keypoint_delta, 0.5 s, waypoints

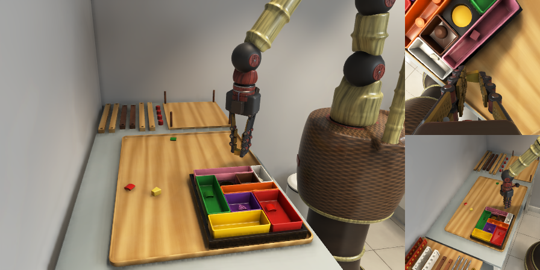R 126 420 887, 0 100 2, -86 -1 50, 23. Base. Camera 1379, 1 39 92, 100 -3 0

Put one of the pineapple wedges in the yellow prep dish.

R499505295500500520497500474 B500500500
